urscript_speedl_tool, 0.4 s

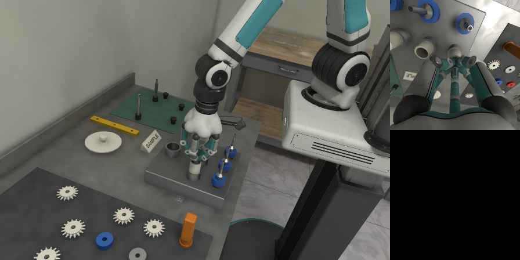R 81 503 647, 0 100 0, -84 0 -54, 8, tips 0 -12 146, 12 -4 146, 7 10 146, -7 9 146, -11 -4 146. Base. Camera 638, 8 54 84, 99 -15 0

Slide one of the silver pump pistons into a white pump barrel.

speedl(in_tool([0.000, -0.001, 0.003, 0.00, 0.00, 0.00]), a=5)
rq_move(237)
set_thumb([0.000, -0.042, 0.022])
set_index([0.055, -0.017, 0.037])
set_middle([0.036, 0.048, 0.037])
set_ring([-0.033, 0.046, 0.037])
set_little([-0.055, -0.017, 0.037])
set_base([0.000, 0.000, 0.000])
